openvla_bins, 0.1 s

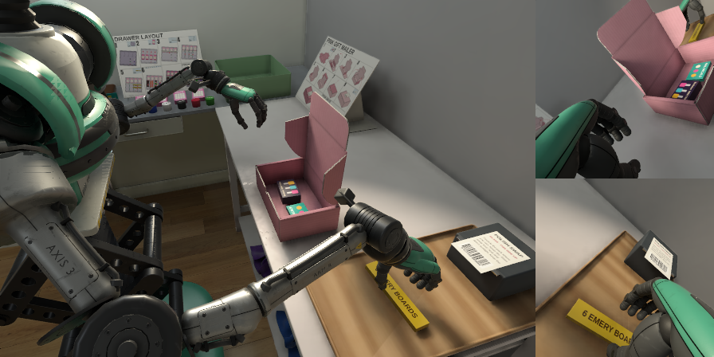R 250 194 596, 4 81 59, 94 -23 26, 48, tips 15 15 124, 21 78 125, 4 78 125, -13 79 122, -28 81 109. L -50 -170 961, 30 82 49, -90 7 43, 34, tips 15 -22 124, 21 -71 125, 4 -72 125, -12 -72 122, -28 -74 110. Base. Camera 1346, -3 -81 -59

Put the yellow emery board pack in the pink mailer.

128 132 132 128 128 128 127 128 128 128 128 128 128 128 128 128 128 128 128 128 128 128 128 128 128 128 128 128 91 128 128 128 128 128 128 128 128 128 128 128 128 128 128 128 128 128 128
